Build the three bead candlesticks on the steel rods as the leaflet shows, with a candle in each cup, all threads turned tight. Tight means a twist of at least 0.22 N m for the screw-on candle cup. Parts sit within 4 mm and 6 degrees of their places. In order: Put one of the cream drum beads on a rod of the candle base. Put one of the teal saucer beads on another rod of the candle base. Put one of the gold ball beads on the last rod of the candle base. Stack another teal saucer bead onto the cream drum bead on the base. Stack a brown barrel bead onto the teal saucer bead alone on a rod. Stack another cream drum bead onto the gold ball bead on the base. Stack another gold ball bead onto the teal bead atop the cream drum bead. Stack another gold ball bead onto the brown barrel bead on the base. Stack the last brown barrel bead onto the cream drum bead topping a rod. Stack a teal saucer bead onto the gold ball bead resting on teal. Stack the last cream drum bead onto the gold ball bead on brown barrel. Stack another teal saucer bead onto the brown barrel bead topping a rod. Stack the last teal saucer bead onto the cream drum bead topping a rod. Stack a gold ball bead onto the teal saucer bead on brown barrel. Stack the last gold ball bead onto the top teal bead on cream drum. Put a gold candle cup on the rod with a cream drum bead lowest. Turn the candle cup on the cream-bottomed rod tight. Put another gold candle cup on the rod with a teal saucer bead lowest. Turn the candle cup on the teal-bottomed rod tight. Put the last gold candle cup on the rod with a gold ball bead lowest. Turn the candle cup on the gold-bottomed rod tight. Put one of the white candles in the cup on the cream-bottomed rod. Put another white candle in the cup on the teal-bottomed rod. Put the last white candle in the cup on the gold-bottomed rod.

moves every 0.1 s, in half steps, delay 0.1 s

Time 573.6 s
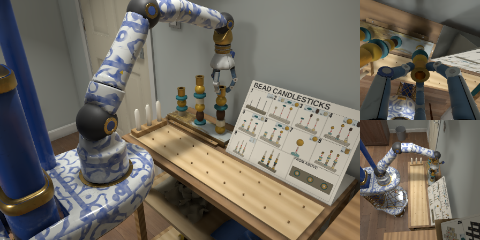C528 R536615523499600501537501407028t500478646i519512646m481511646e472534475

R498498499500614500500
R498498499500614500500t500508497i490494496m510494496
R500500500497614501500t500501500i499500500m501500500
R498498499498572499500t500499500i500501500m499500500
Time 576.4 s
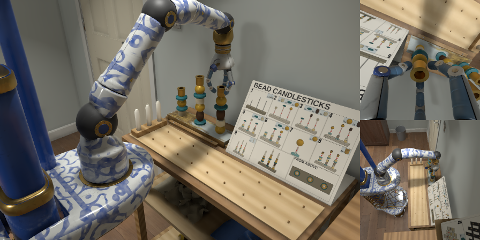C528 R535615523499600500429499571039t500472646i524514646m477514646e485534462

R500500500500388500500
R500500500500388500500
R500500500500386500500
R501500498500386500500t500504500i496498500m503498500
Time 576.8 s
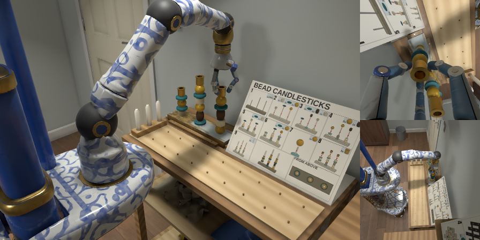C528 R535615523499600500400499507039t500472646i524514646m477514646e487535460

R501500498500388500500
R498498499500408500500t500504500i496498500
R500498500500450500500t500504500i496497500m503498500
R500500500t500499500i500499500m503498501
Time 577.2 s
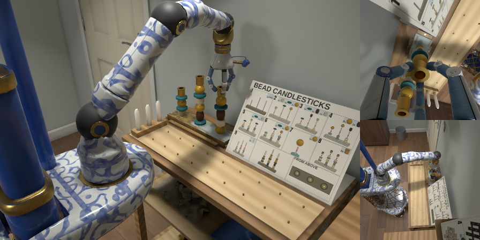C528 R535615522499600500420499440032t500476647i521513647m479512646e491536457

Rt500502499i497498499m502499499
Rt500508497i490494495m509495496
Rt500514494i483490491m515491492
Rt500516493i481488489m518490490
R499500502i482488490
Rt500514494
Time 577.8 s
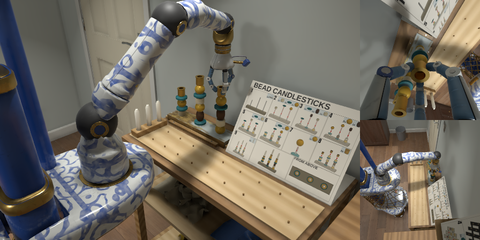C528 R536615522499600500421499439028t500478646i519512646m481511646e491536457

Rm517491491
hold
hold
R500500500502544501500
R500500500502588501500
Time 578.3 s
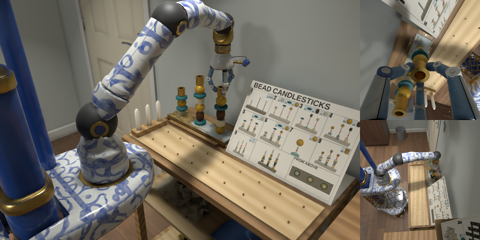C528 R536615523499600500421499439028t500478646i519512646m481511645e491536457

R500500500500608500500
R500500500498608499500
R500500500500610500500i481491491m515489492
R500500500500610500500
